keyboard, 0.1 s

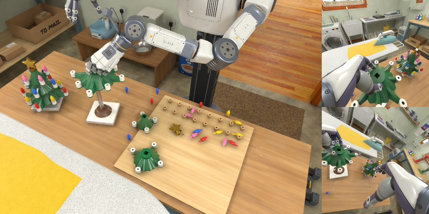R -297 460 906, 0 100 0, -77 0 -64, 96, tips 15 -12 123, 21 106 124, 4 106 125, -13 107 122, -28 104 102. L -241 559 695, -44 84 32, 58 0 81, 29, tips 15 -16 124, 15 -76 125, 6 -45 62, -10 -43 56, -22 -42 51. Base. Camera 843, 0 74 67, 100 0 0

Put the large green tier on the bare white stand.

L> a2 f6 w1 x15
